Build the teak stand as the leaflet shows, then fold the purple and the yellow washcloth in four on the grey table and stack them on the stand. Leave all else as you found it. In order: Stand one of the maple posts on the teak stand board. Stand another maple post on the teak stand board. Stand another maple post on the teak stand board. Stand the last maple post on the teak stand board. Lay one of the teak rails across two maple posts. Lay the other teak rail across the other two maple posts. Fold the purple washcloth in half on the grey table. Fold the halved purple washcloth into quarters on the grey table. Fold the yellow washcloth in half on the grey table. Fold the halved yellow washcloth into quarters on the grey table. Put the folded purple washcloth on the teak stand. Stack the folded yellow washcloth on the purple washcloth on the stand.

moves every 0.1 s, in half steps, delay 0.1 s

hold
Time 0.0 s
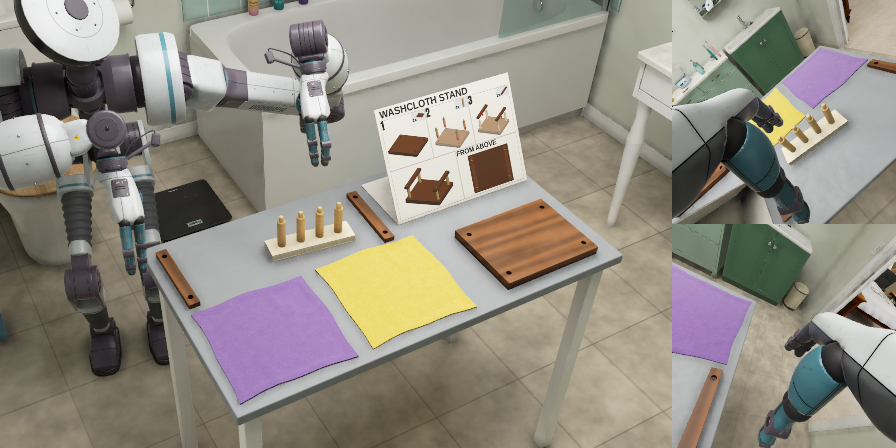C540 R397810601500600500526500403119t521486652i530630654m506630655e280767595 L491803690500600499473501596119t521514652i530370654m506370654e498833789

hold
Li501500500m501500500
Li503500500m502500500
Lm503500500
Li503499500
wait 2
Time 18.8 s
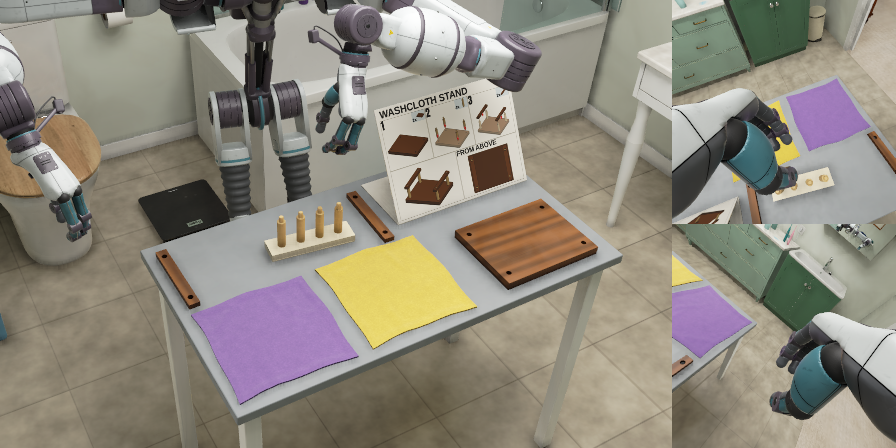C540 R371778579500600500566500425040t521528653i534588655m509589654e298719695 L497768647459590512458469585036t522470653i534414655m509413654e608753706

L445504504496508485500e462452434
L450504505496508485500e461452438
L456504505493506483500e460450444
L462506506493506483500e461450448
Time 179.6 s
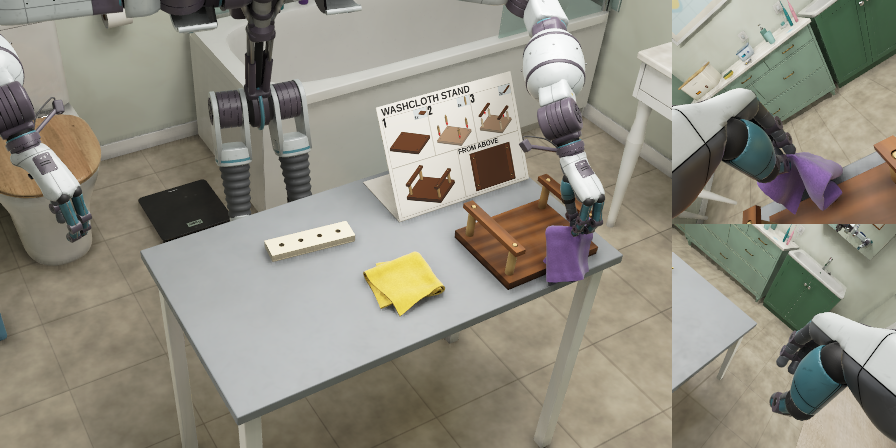C540 R371778579500600500566500425041t521528653i534589654m509588654e297720696 L643818631506599490452512587000t518452653i533435654m509433655e630737773

hold
L492506510498500499500
L484516527495500497500
L476522544493500498500
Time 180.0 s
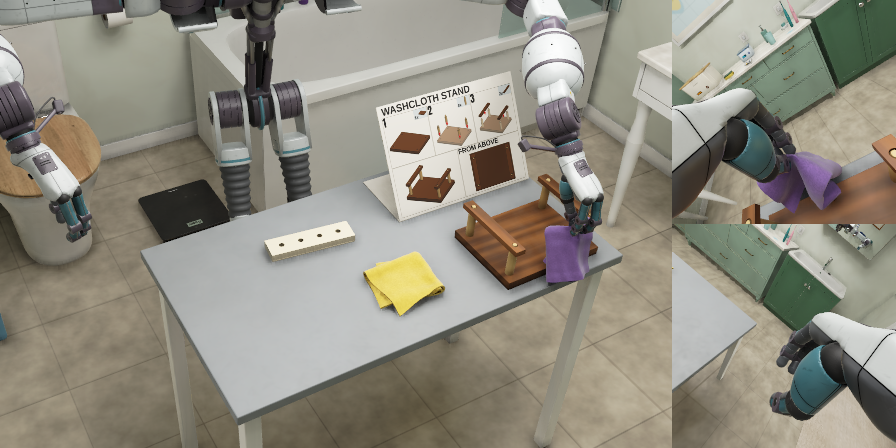C540 R371778579500600500566500425041t521528653i534589654m509588654e297720696 L642819633507599489452513587000t518452653i533435654m509433655e630737773

L473520553493500498500
L467520556495500497500
L468522558495500497500
L469526556
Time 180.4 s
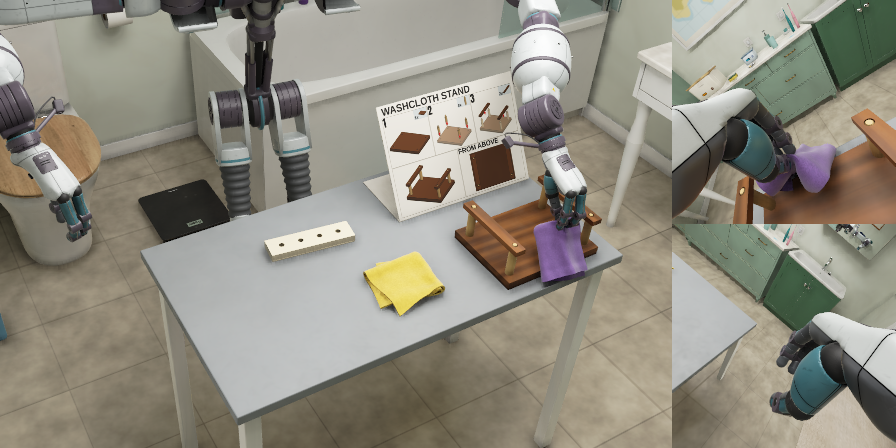C540 R371777579500600500566500425041t521528653i534589654m509588654e297720696 L636823644509598485452518586000t518452653i533435654m509433655e629735783

L471530553
L472532551
L472532551
L472534551502500501500
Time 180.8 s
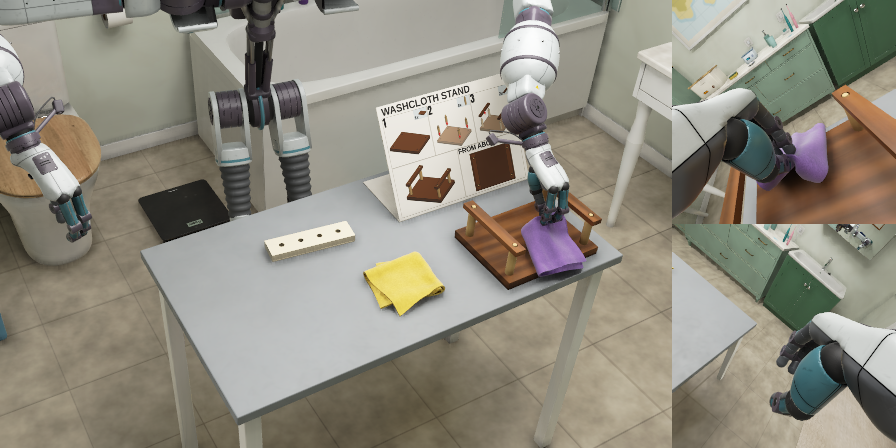C540 R371778579500600500566500425041t521528653i534589654m509588654e297720696 L630830655509598484452519586000t518452653i533435654m509433655e628733791

L472536549
L474538548504500501500
L473540546505500503500
L477534539505500503500
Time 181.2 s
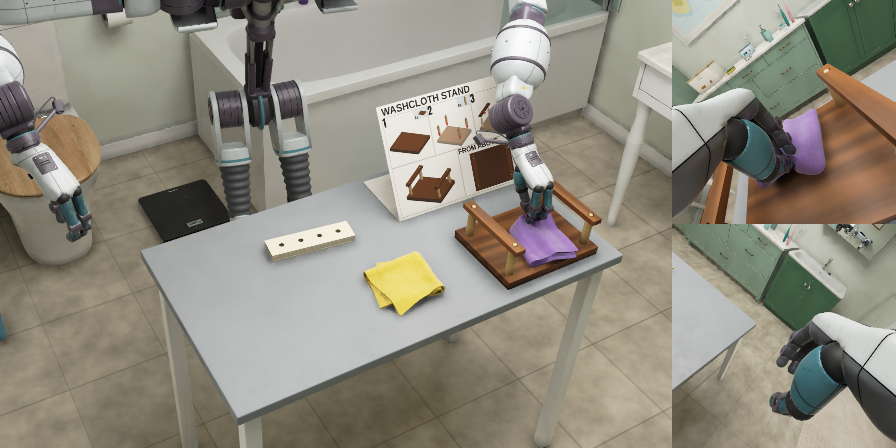C540 R371777579500600500566500425041t521528653i534589654m509588654e297720696 L624837665508599485452517586000t518452653i533435654m509433655e627731796

L483528529
L490516517502500501500
hold
L501502502
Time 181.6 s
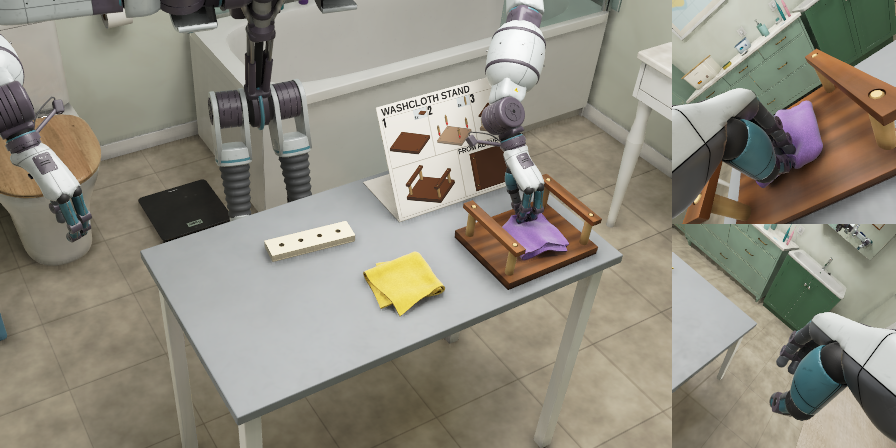C540 R371777579500600500566500425041t521528653i534589654m509588654e297720696 L621842671507599487452515586000t518452653i533435654m509433655e627731797

hold
hold
L503488495
L506468490
L510448483502500501500
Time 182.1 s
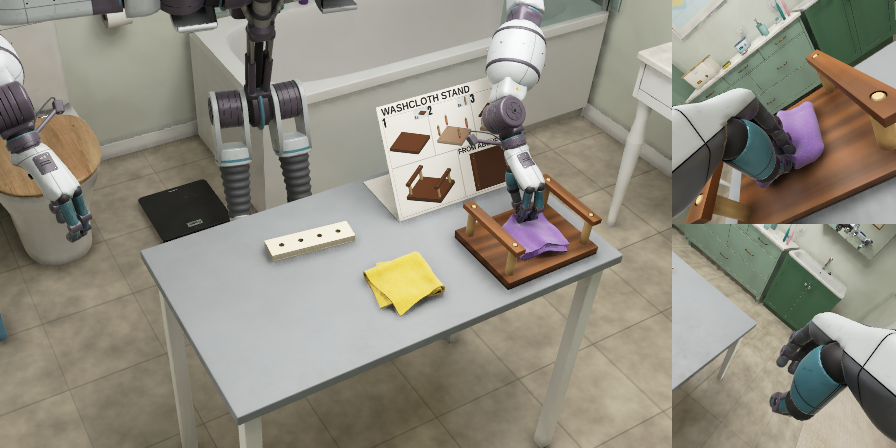C540 R371778579500600500566500425041t521528653i534589654m509588654e297720696 L622840670507599487452514587000t518452653i533435654m509433655e627730797

L511432478
L513426472
L516428467
L522436459498500499500
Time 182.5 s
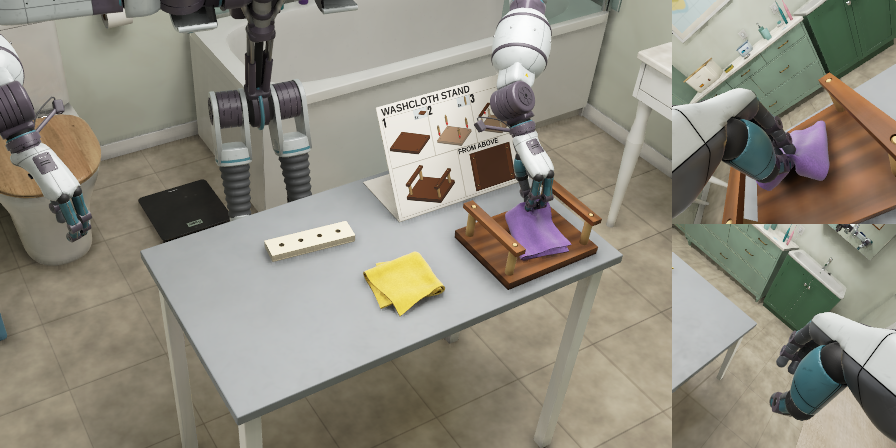C540 R371777579500600500566500425041t521528653i534589654m509588654e297720696 L624827665507599489452513587000t518452653i533435654m509433655e627727799

L528444451493500498500
L531450444491500496500
L533454444490500494500
L532458442490500494500
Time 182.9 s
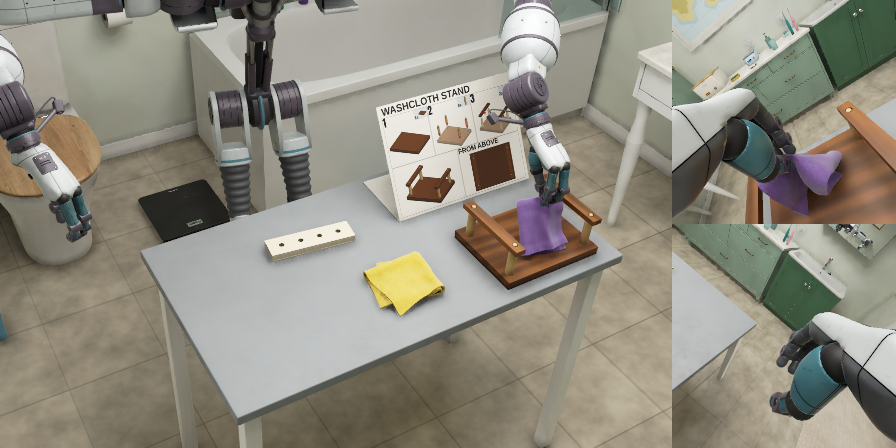C540 R371778579500600500566500425041t521528653i534589654m509588654e297720696 L630815655509598484452518586000t518452653i533435654m509433655e627728796

L535466439488498493500
L534480435488498493500e507514457
L536500434490500492500e507520455
L541510429490500492500e506526445
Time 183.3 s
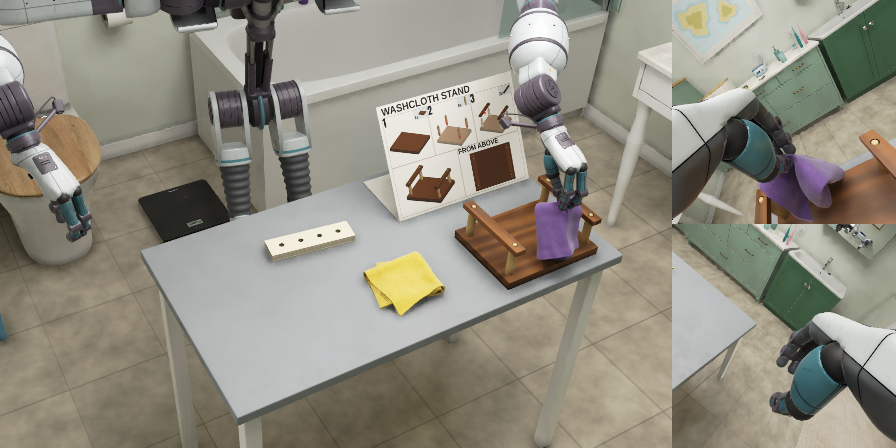C540 R371778579500600500566500425041t521528653i534589654m509588654e297720696 L637809642513597477453526584000t518452653i533435654m509432656e629731790

L540522433490500494500
L533520446490500494500
L525516460493500496500
L513508478
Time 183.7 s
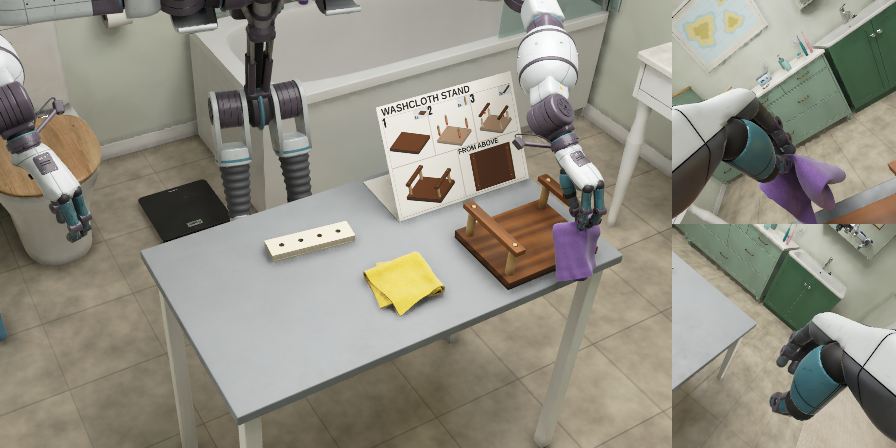C540 R372778579500600500566500425041t521528653i534589654m509588654e297720696 L645813628516594471454533583000t518452653i533435654m509432656e629737779

L504504493
hold
L500500500
hold
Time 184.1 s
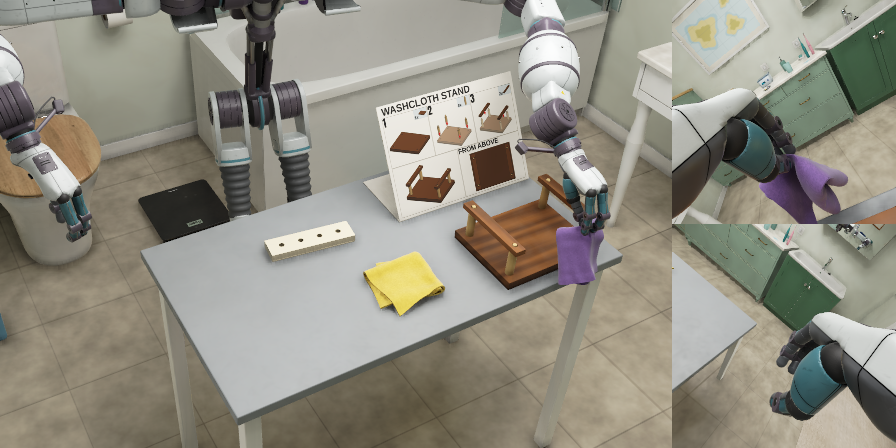C540 R371777579500600500566500425041t521528653i534589654m509588654e297720696 L646813626517594470455534582000t518452653i533435655m509432656e629738776

L500500500498500501500
hold
hold
hold
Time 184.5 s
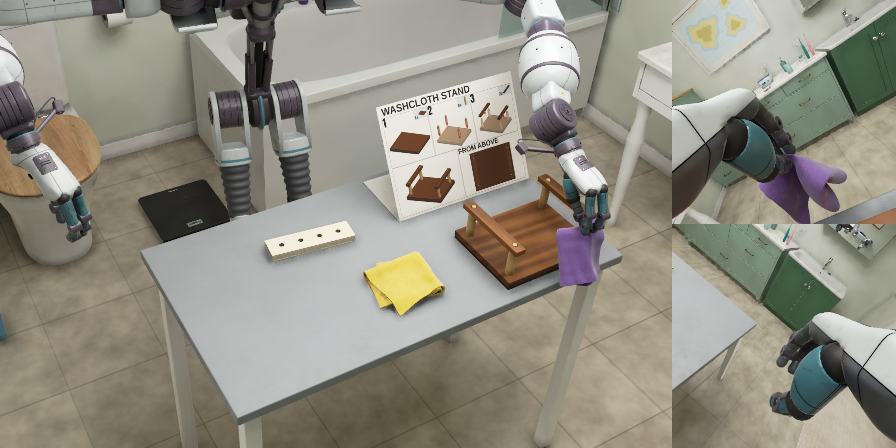C540 R371778579500600500566500425041t521528653i534589654m509588654e297720696 L646813626517594470454535582000t518452653i533435655m509432656e629738777

hold
hold
hold
hold
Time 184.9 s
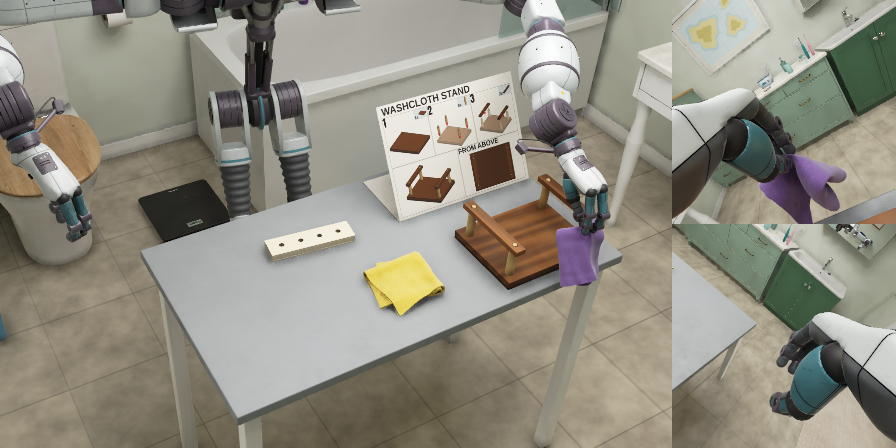C540 R371778579500600500566500425041t521528653i534589654m509588654e297720696 L646813626517594470454535582000t518452653i533435655m509432656e629738777

hold
hold
hold
hold
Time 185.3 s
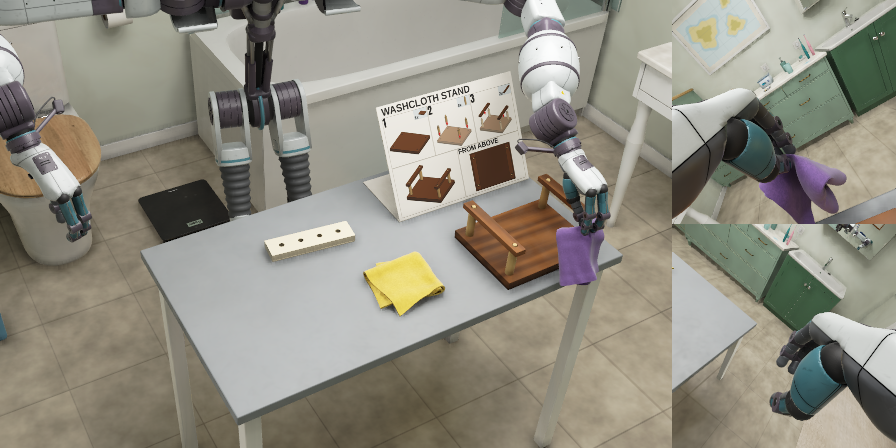C540 R371777579500600500566500425041t521528653i534589654m509588654e297720696 L646813626517594470454535582000t518452653i533435655m509432656e629738777

hold
hold
hold
hold
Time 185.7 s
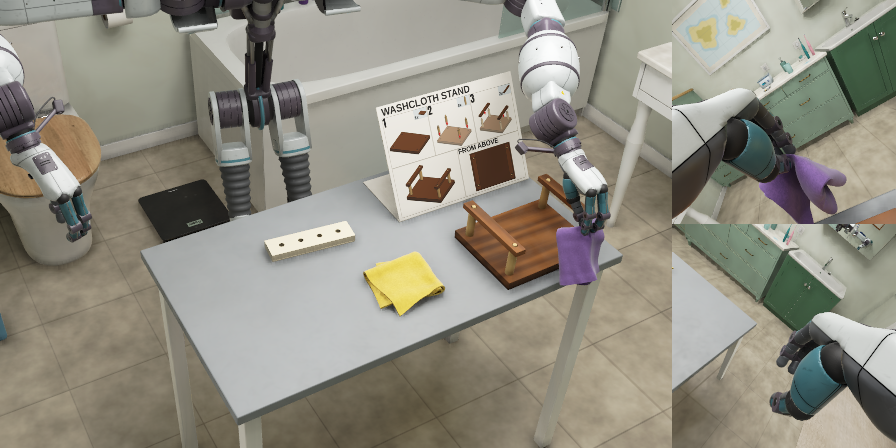C540 R371777579500600500566500425041t521528653i534589654m509588654e297720696 L646813626517594470454535582000t518452653i533435655m509432656e629738777

hold
hold
hold
hold
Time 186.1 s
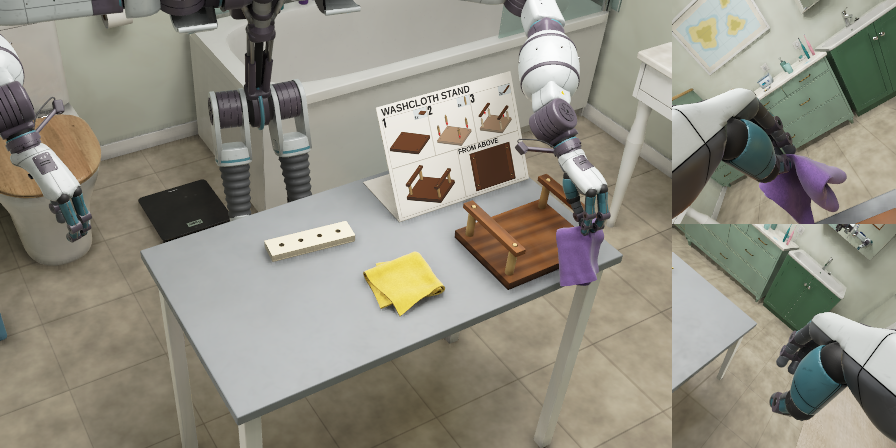C540 R371777579500600500566500425041t521528653i534589654m509588654e297720696 L646813626517594470454535582000t518452653i533435655m509432656e629738777

hold
hold
hold
hold
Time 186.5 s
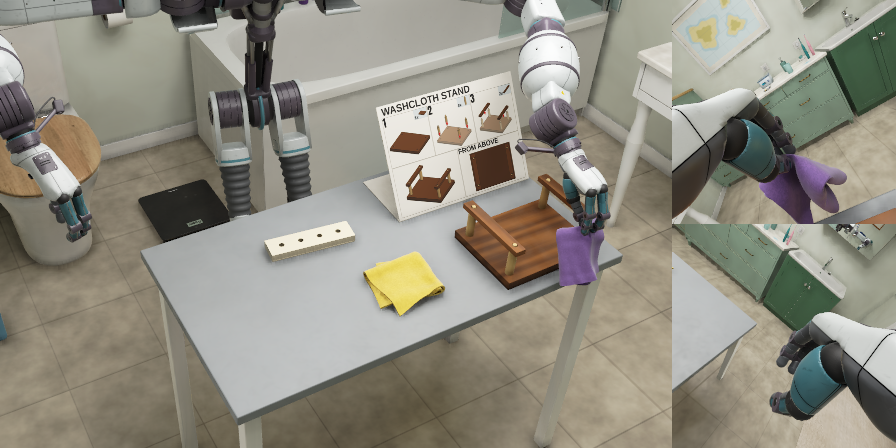C540 R371778579500600500566500425041t521528653i534589654m509588654e297720696 L646813626517594470454535582000t518452653i533435655m509432656e629738777

hold
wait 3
L501502498
L509508485498500499500
L517516471495500495500
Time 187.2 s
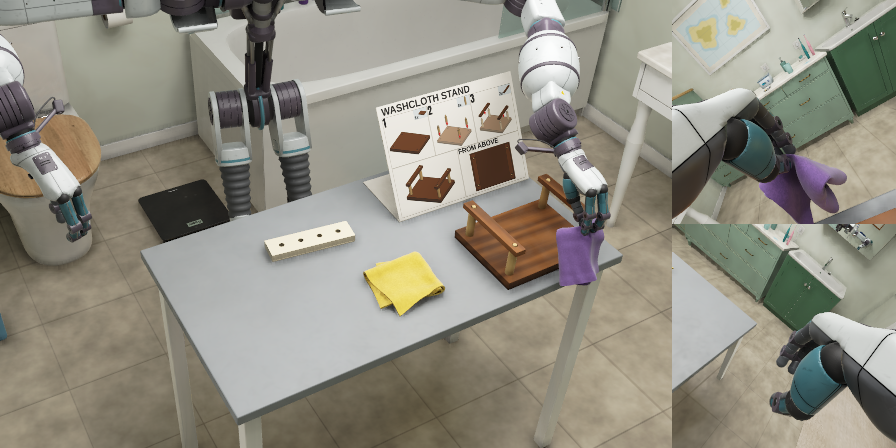C540 R371777579500600500566500425041t521528653i534589654m509588654e297720696 L646813626517594470454535582000t518452653i533435655m509432656e629738776

L524524458492498494500
L526528452490500494500
L524534458488500495500
L519542470488500495500m498514492
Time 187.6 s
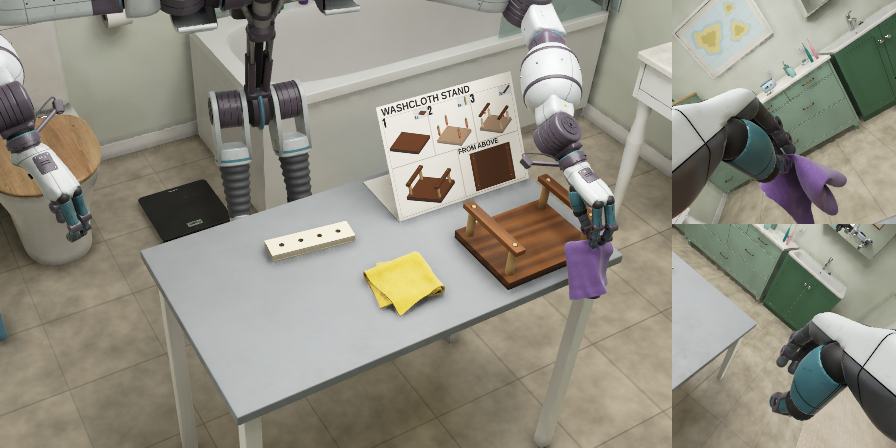C540 R371778579500600500566500425041t521528653i534589654m509588654e297720696 L651818618520592465455540580000t518452653i533435655m509432656e629744770

L505548495488500493500
L490548517490500494500
L477536539495500495500
L472518549e500494539
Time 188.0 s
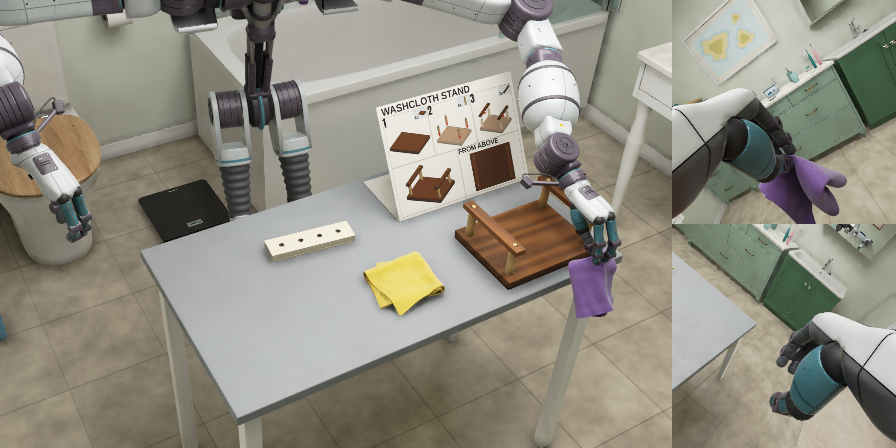C540 R371778579500600500566500425041t521528653i534589654m509588654e297720696 L652827616522588459457547577000t518452652i533435655m508432655e627752768

L469506554e503480543
L469502556e504478545
L467506556e503478543
L469502554502500501500
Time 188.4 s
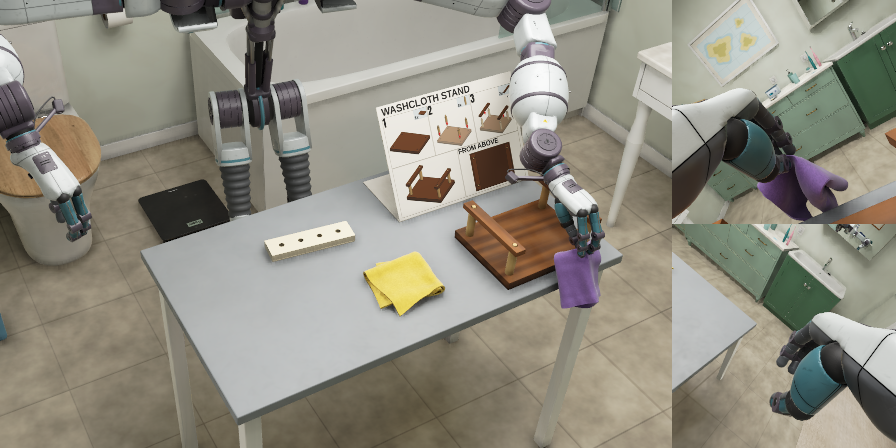C540 R371778579500600500566500425041t521528653i534589654m509588654e297720696 L646830627524588458457548576000t518452652i533435655m508432655e627749777

L469498554503500503500
L467502556505500505500
L469504556507500504500
L471504553507500504500
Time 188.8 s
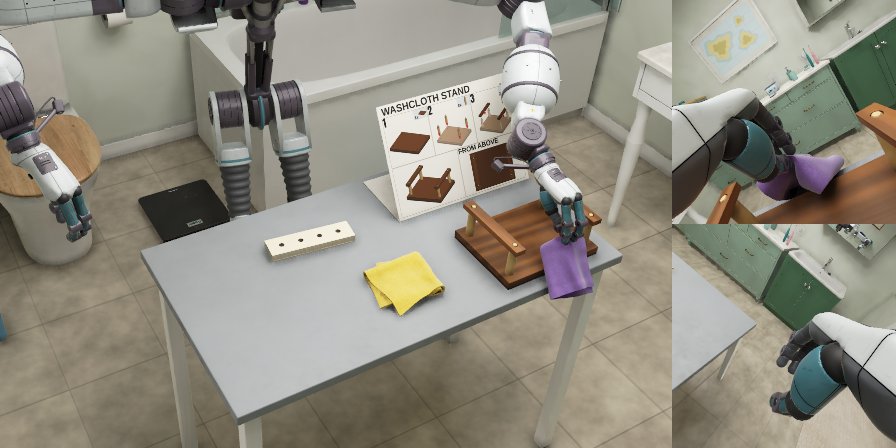C540 R371778579500600500566500425041t521528653i534589654m509588654e297720696 L639830639522589459457546577000t518452652i533435655m508432655e628744785

L469508554509500504500
L468510552510500506500
L471514553512500507500
L470518551515500509500
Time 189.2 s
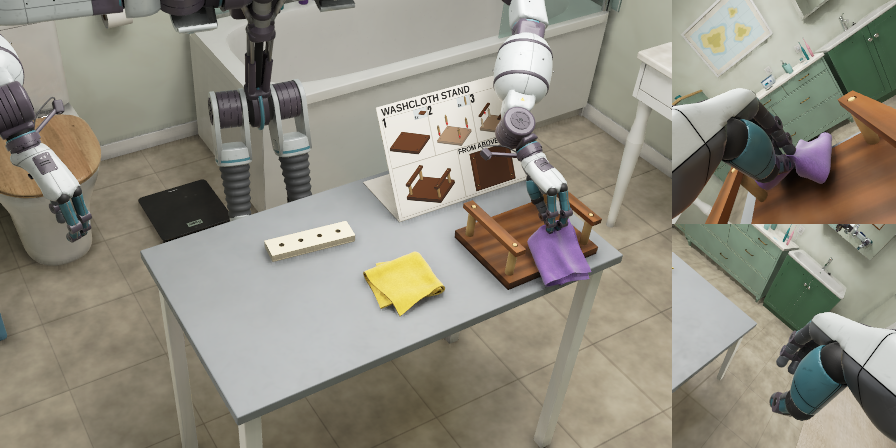C540 R371778579500600500566500425041t521528653i534589654m509588654e297720696 L633831650520591465455541580000t518452653i533435654m508432655e628738792

L472520551517500510500
L471524547518500512500
L473526546518500512500
L474528544517500510500
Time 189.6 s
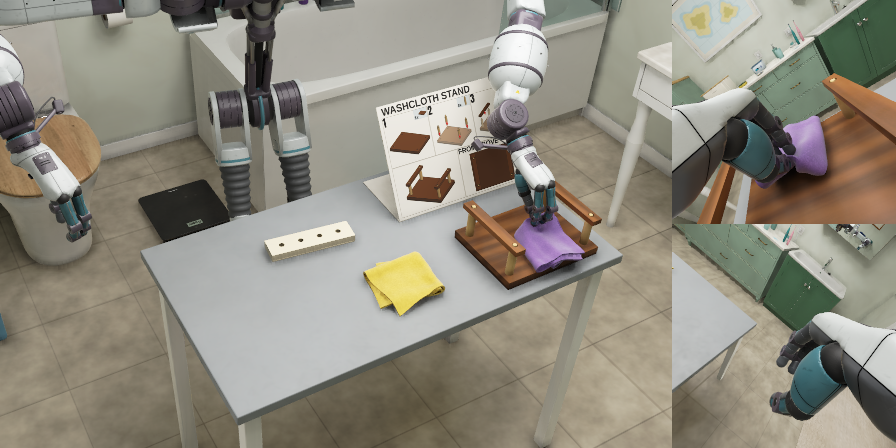C540 R371777579500600500566500425041t521528653i534589654m509588654e297720696 L626836661514596475453529584000t518452653i533435654m508433655e627733796

L479526539517500508500
L483524529514500507500
L492514517508500506500
hold
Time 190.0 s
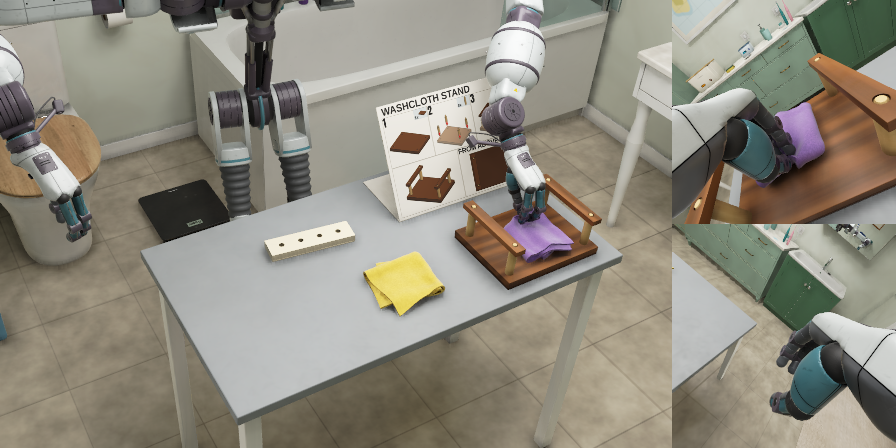C540 R371777579500600500566500425041t521528653i534589654m509588654e297720696 L622841670508599486452517586000t518452653i533435654m508433655e627732798

hold
hold
L503482495502500499500
L505462488504500501500
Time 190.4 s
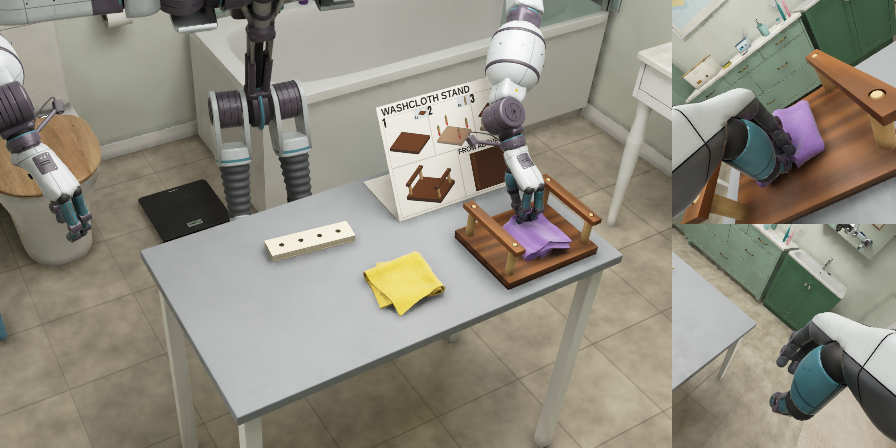C540 R371778579500600500566500425041t521528653i534589654m509588654e297720696 L621842671507599487452515586000t518452653i533435654m508433655e627731798

L510444483507500502500
L511436478507500504500
L509430479507500504500
L506428484510500506500
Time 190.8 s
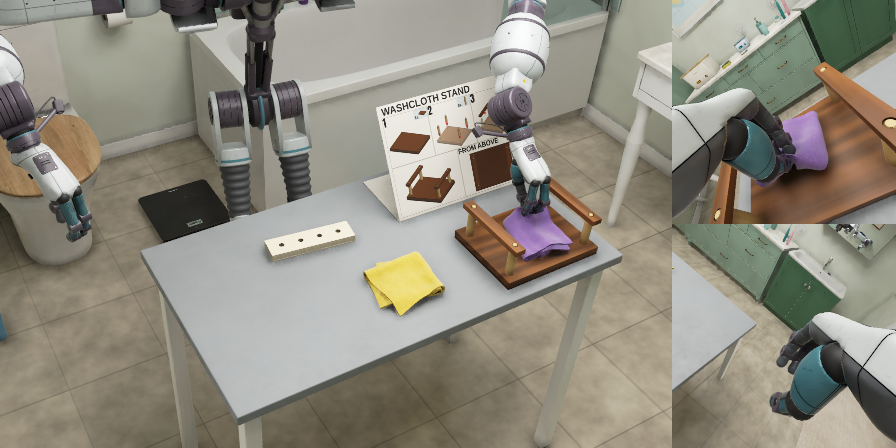C540 R371777579500600500566500425041t521528653i534589654m509588654e297720696 L623832668506599491451511587000t518452653i533435654m508433655e627729799

L502428493512500507500
L499428502515500509500
L491432513518500512500
L487440520520500513500
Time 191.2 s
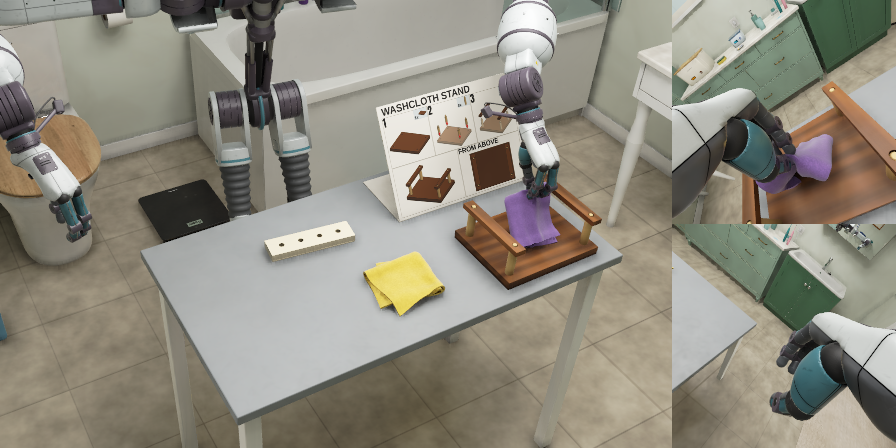C540 R371778579500600500566500425041t521528653i534589654m509588654e297720696 L624817666501600499451502587000t518452653i533435654m508433655e627725800

L481458530522500513500
L477478537524500512500
L474494544524500512500
L472504551524500514500
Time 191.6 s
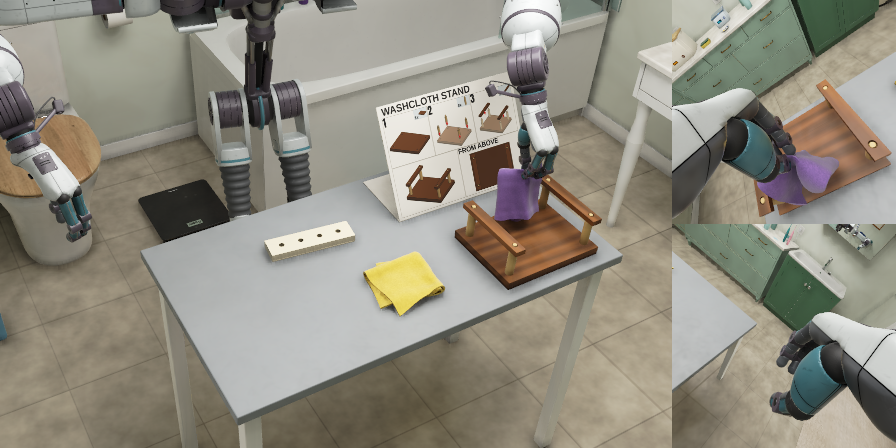C540 R371778579500600500566500425041t521528653i534589654m509588654e297720696 L620808673493599514452485586000t518452653i533435654m508433655e627722801

L471512553523500515500
L472518551522500513500
L478534541522500511500
L485552529519498509500
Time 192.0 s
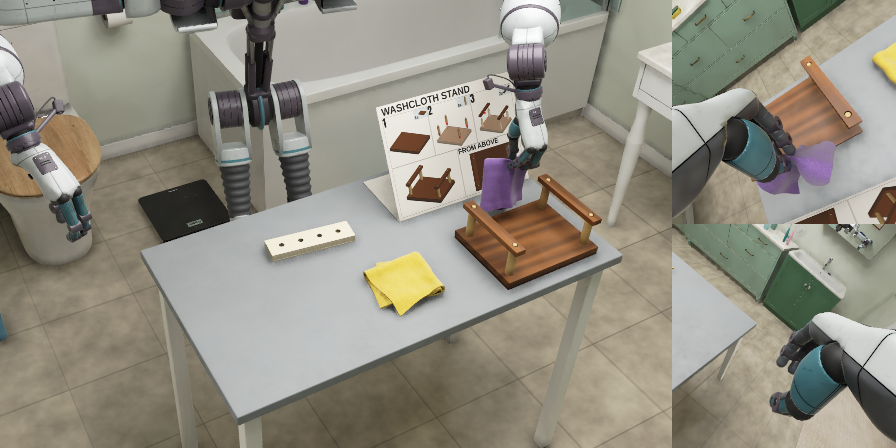C540 R371777579500600500566500425041t521528653i534589654m509588654e297720696 L613809684484594529454467583000t518452653i533435654m508433655e626721803

L497562505512498507500
L512556482507500504500
L525540460
L531524446e508540446
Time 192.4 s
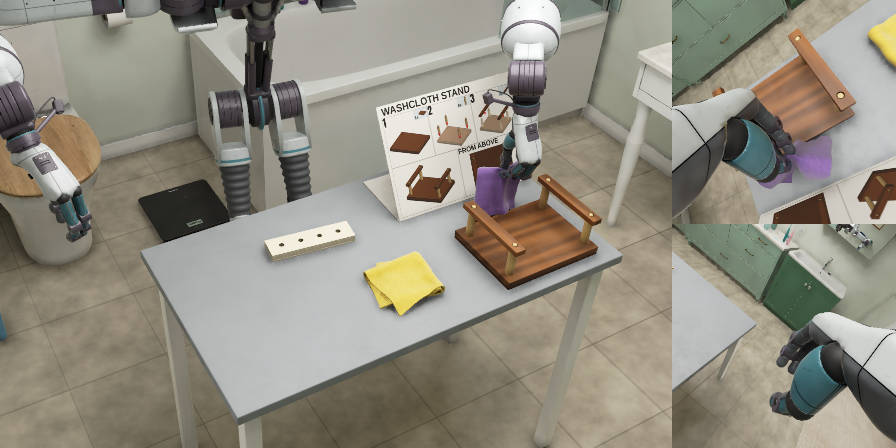C540 R371777579500600500566500425041t521528653i534589654m509588654e297720696 L612820687479590538456457579000t518452653i533435654m508433655e627726798

L533516437
L536514434
L535522439
L534524441
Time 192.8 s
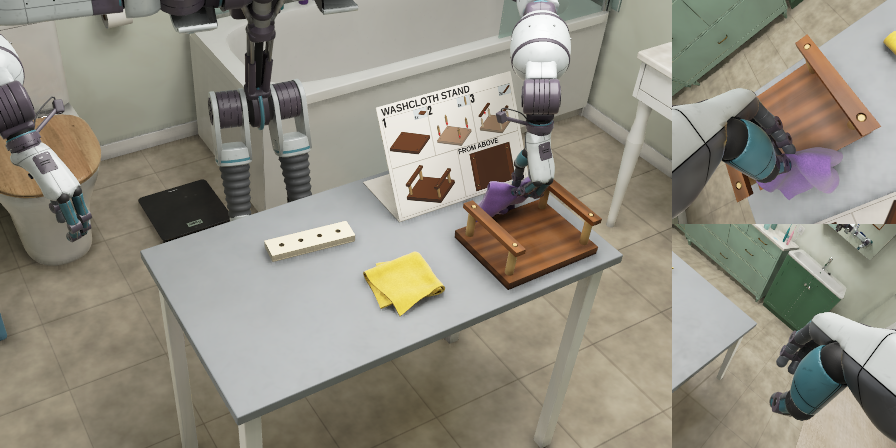C540 R371777579500600500566500425041t521528653i534589654m509588654e297720696 L619825674479590538456456579000t518452653i533436654m508433655e629735787

L533528444
L533530444
L531534446498500499500
L529536447495500497500
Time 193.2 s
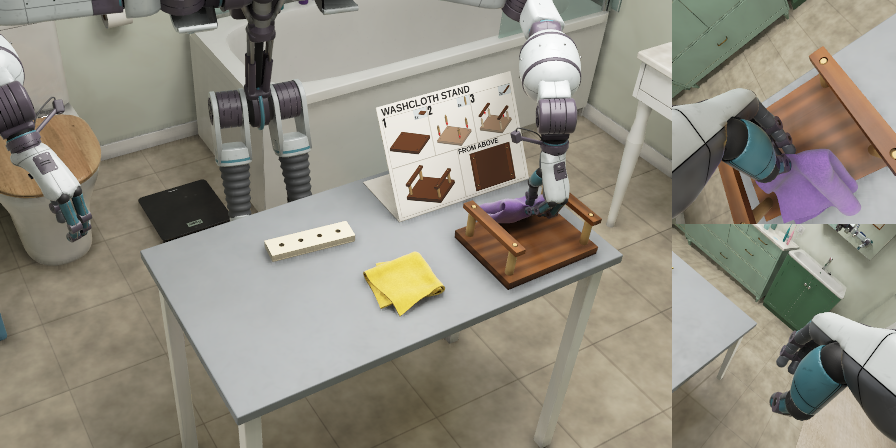C540 R371777579500600500566500425041t521528653i534589654m509588654e297720696 L626830662479590538456456578000t518452653i533436654m508433655e629743775

L530538449492500494500
L528538451490500492500
L523534461490500492500e496516476
L515526471490500494500
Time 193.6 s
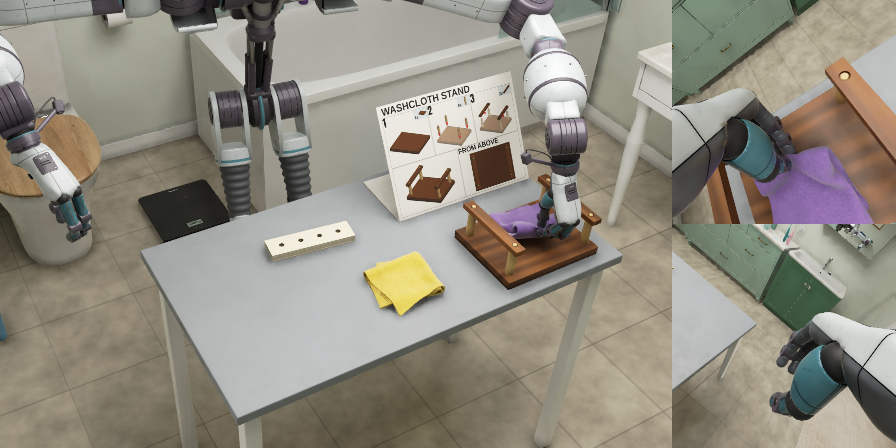C540 R371778579500600500566500425041t521528653i534589654m509588654e297720696 L632838651481592535455460580000t518452653i533435654m508433655e627750766

L509514485493500496500
hold
hold
hold
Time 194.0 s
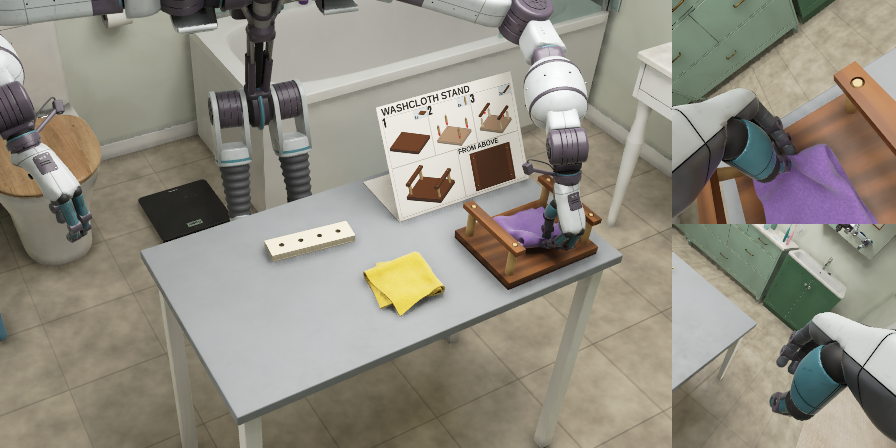C540 R371777579500600500566500425041t521528653i534589654m509588654e297720696 L634842647483594531454465582000t518452653i533435654m508433655e627752764

hold
L502500499t505486494i499503498m500504496
Lt504506499i501487500m501488499
Lt503521501i501477501m501480500
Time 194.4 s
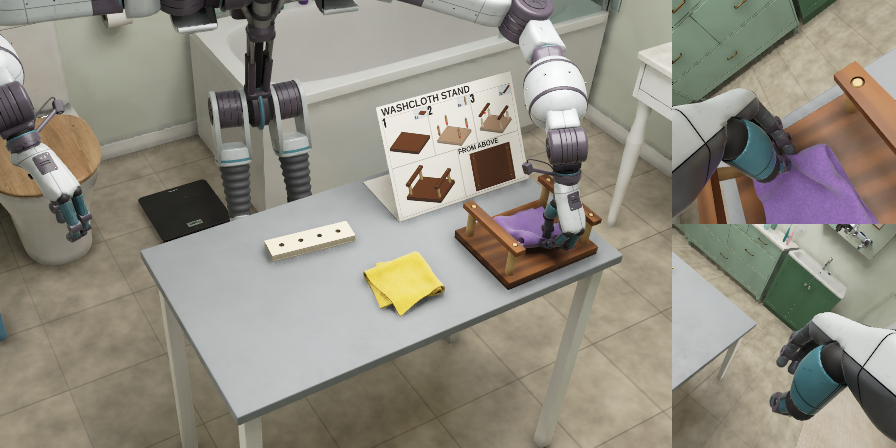C540 R371778579500600500566500425041t521528653i534589654m509588654e297720696 L635842647483594530454466582000t518452652i533434654m508432654e627751764

Lt503525501i500479500m501478500
Li500483500
Lt500507500i500493500m500494500
hold
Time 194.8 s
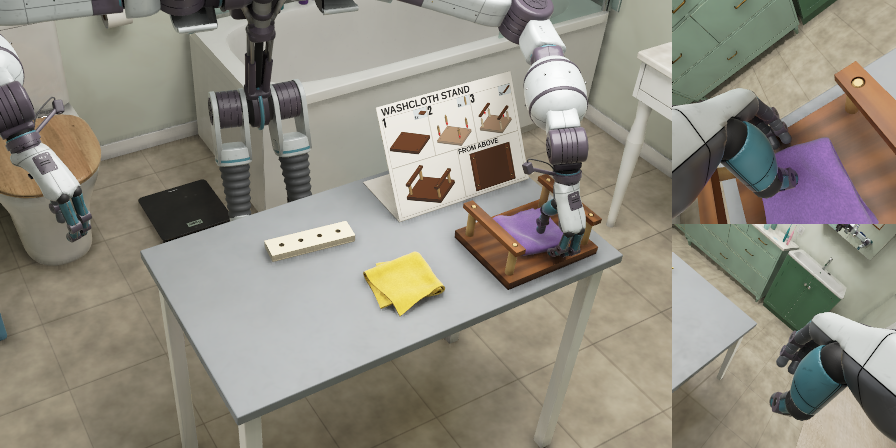C540 R371777579500600500566500425041t521528653i534589654m509588654e297720696 L635842647483594530454466582045t521475653i533410654m509409654e627751764

L500498500
L500484500
L498468501
L493450498500502500500
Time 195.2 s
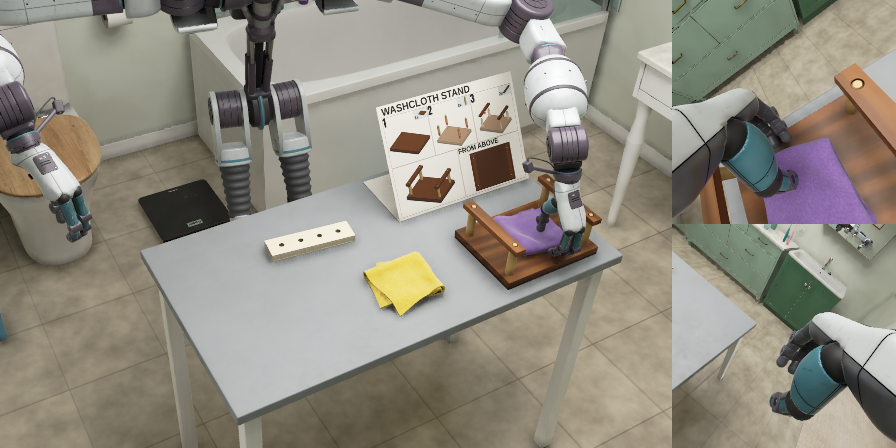C540 R371778579500600500566500425041t521528653i534589654m509588654e297720696 L635840647483594530454466582045t521475653i534409655m509409654e627751765

L482442496500508500500
L465438493498520499500
L447440489495530497500
L440446485493536498500
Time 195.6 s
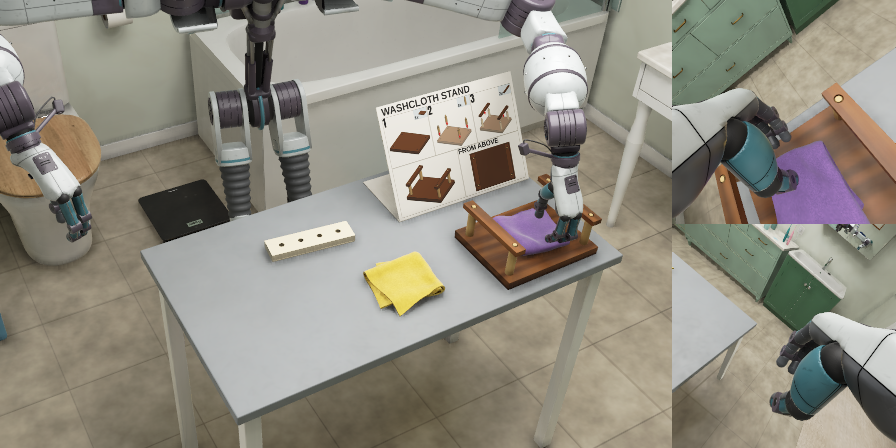C540 R371778579500600500566500425041t521528653i534589654m509588654e297720696 L630828646487595530462467587045t521475653i534409655m509409654e628748766

L440458485491536498500
L443470486492538500500
L443478488494538500500e501492498
L444484486494536502500
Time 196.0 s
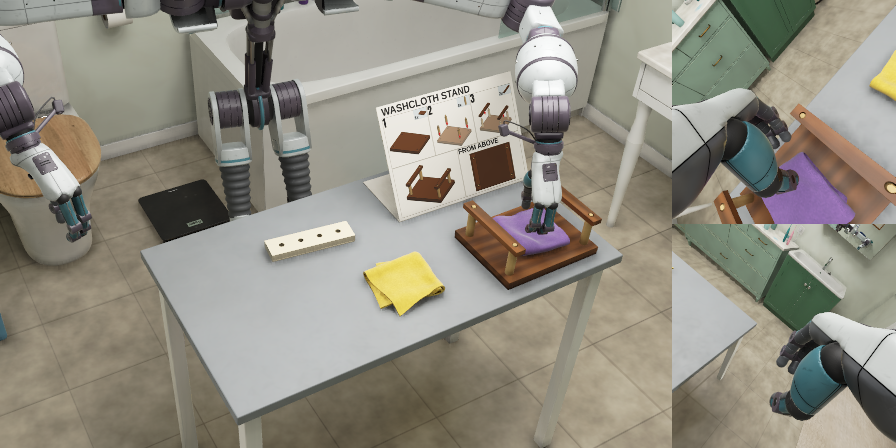C540 R371778579500600500566500425041t521528653i534589654m509588654e297720696 L618819643497596526486473595045t521475653i534409655m509409654e628746768

L445490488492536502500
L445498488492538502500
L447502487492538502500
L449506487493536504500
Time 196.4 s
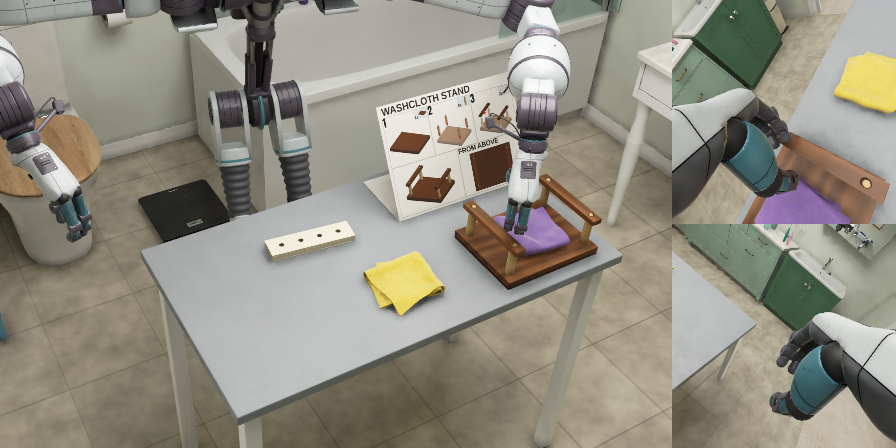C540 R371778579500600500566500425041t521528653i534589654m509588654e297720696 L606817640504598521513478597045t521475653i534409655m509409654e628746766

L449510487491536504500
L449512489493538504500
L449514489493538504500
L451516488493536504500
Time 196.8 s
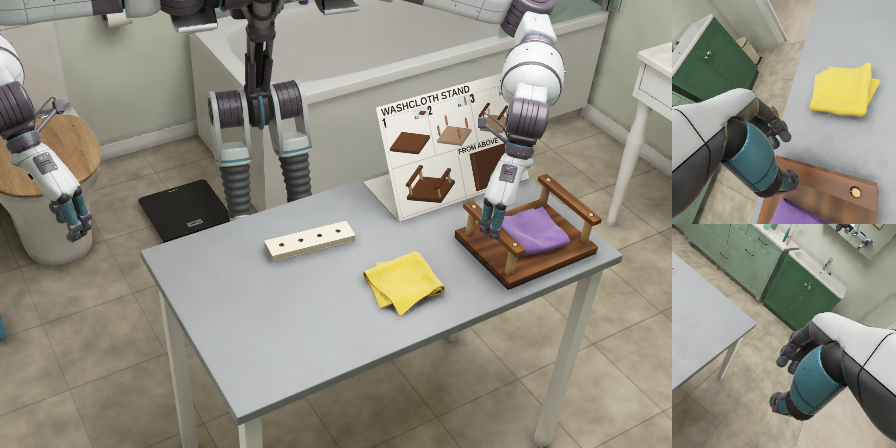C540 R371777579500600500566500425041t521528653i534589654m509588654e297720696 L596819637507599514539484591045t521475653i534409655m509409654e628749764

L451518488493536506500e494514479
L451520486493536506500e495512474
L449522487493536506500e493520473
L445526488494538508500
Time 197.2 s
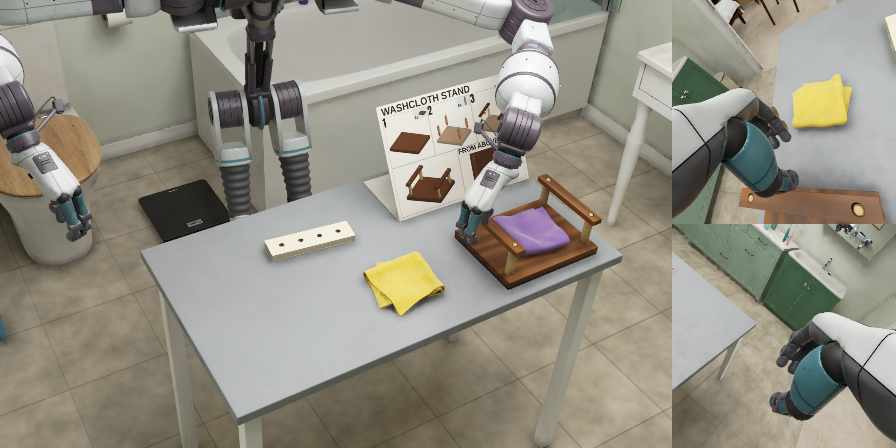C540 R371777579500600500566500425041t521528653i534589654m509588654e297720696 L585823635507600507562490578045t521475653i534409655m509409654e626752759

L446526485494538508500
L442532484496536507500
L438542483496536507500
L435550482497530505500
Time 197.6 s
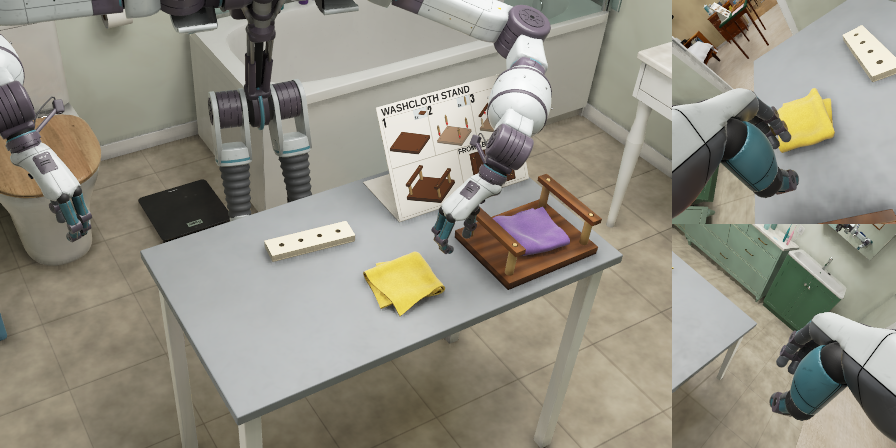C540 R371777579500600500566500425041t521528653i534589654m509588654e297720696 L573830632503600502581497558045t521475653i534409655m509409654e624758752

L438556483497522505500
L458552488499512502500
L478540495e490516484
L493520498
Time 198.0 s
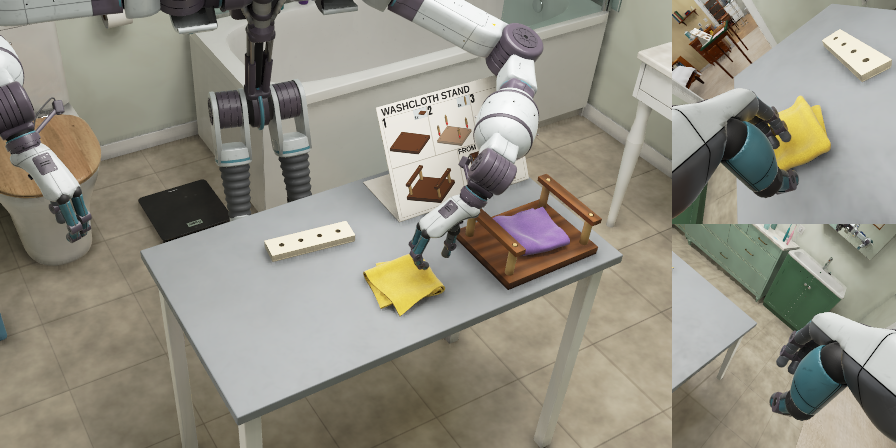C540 R371778579500600500566500425041t521528653i534589654m509588654e297721696 L562840628500600500589500546045t521475653i534409655m509409654e619767744

hold
hold
hold
L500500500
L498504501
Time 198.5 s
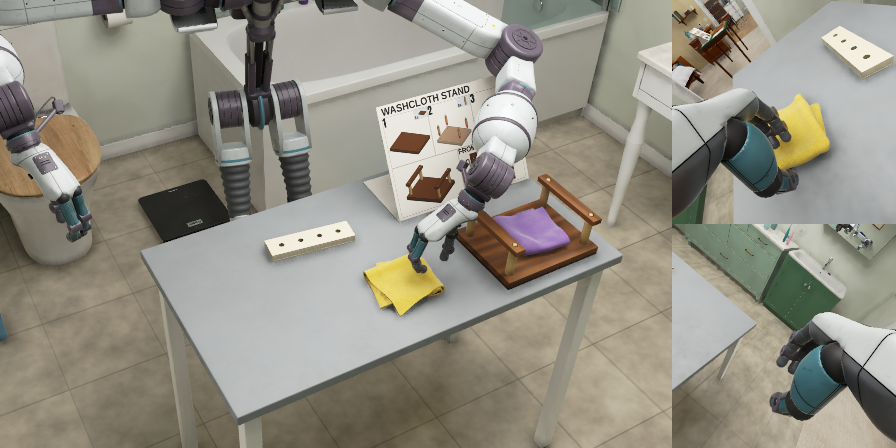C540 R371777579500600500566500425041t521528653i534589654m509588654e297720696 L561842628500600500588500547045t521475653i534409655m509409654e619768744

L496510501
L496528501
L498544501
L501540502
